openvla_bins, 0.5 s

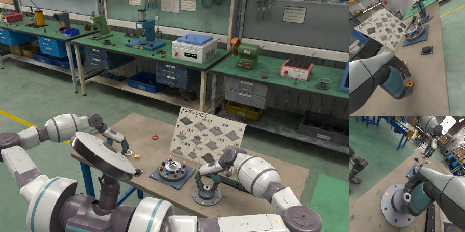R 167 362 1476, 0 87 49, -92 -20 35, 40, tips 21 28 153, 34 88 155, 9 88 155. L -338 222 1747, 1 87 50, -100 4 -5, 31, tips 21 -32 153, 34 -83 154, 9 -84 155. Base. Camera 1104, 0 -87 -50

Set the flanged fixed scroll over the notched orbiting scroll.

128 128 128 128 128 128 44 128 133 128 128 122 128 128 122 128 128 128 128 128 128 128 66 128 128 128 128 128 128 128 128 128 128 128 128
